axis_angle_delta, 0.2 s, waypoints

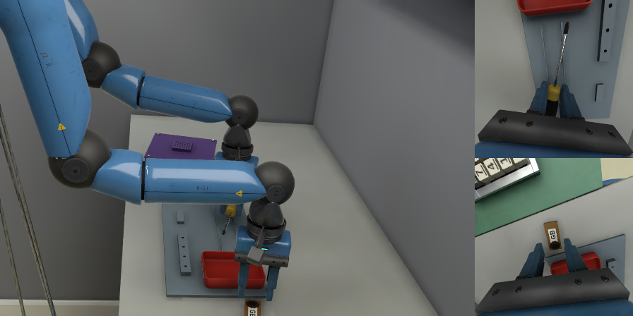R 477 -316 53, 1 3 -100, -92 39 1, 40. L 536 -26 64, -1 -6 -100, -87 49 -3, 26. Base. Camera 28 -1185 735, 37 84 -40, 93 -36 11

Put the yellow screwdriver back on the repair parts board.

right position: -0.4 -0.6 -0.8; rotation: -0.91 0.30 -0.29 2.1
left position: -0.4 0.1 -1.3; rotation: 0.21 0.01 0.98 13.7; gripper: 0.1
base: 0.0 0.0 0.0
